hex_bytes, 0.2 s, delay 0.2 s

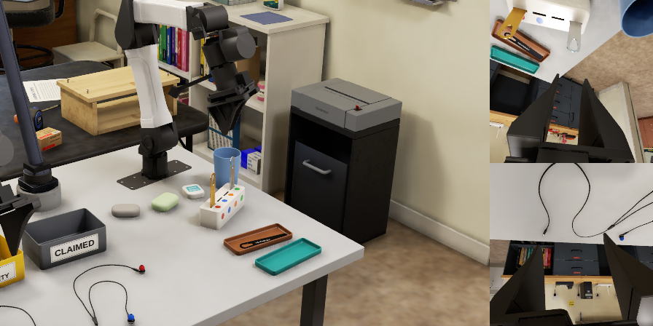R -414 775 1255, 39 85 -35, 54 10 84, 75. L -13 698 1717, 37 91 -16, 40 -1 92, 30. Camera 1694, 2 42 91, 100 -4 0

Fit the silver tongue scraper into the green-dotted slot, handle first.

done
